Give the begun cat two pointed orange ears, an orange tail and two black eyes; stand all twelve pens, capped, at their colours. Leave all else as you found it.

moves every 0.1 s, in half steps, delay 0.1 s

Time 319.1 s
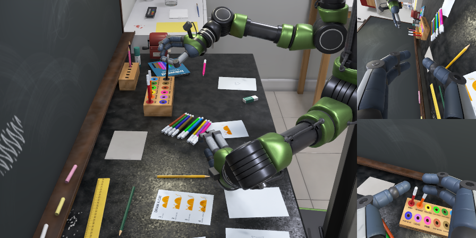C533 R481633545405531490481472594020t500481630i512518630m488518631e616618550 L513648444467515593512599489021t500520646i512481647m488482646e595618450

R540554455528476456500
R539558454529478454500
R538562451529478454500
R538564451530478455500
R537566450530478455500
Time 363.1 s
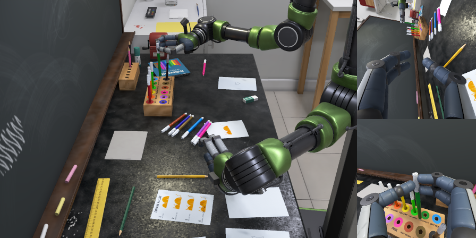C533 R476640580406507468468499595003t500490629i512510630m488510630e590621563 L513651444467515593512599489021t500520646i512481647m488482646e595622450

R479512502
hold
hold
hold
R503504500
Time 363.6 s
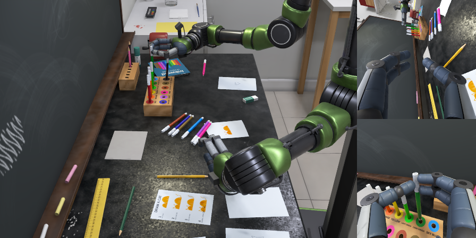C533 R471643582405505469469500595003t500490629i512510630m488510630e586620566 L513651444467515593512599489021t500520646i512481647m488482646e595622450

R503510500
R501512498
R501512498
R501510498
R503508500
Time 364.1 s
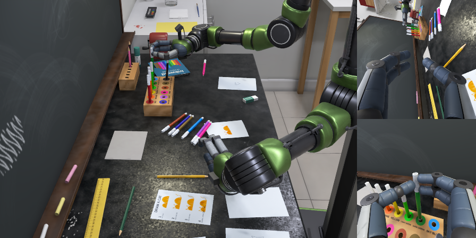C533 R471645581405505469469500595003t500490629i512510630m488510630e585619566 L513651444467515593512599489021t500520646i512481647m488482646e595622450

hold
hold
hold
R506500502498500503500
R511500505495500506500
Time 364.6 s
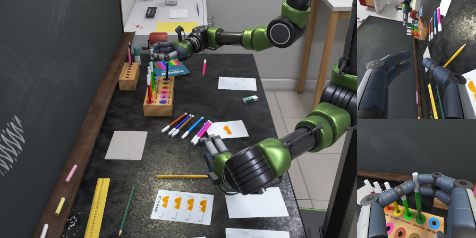C533 R471647581405505469469500595003t500490629i512510630m488510630e585619566 L513651444467515593512599489021t500520646i512481647m488482646e595622450

R516502509493500510500
R517502510492500514500
R518502509491500516500
R518502509491500516500
R518504509491500516500
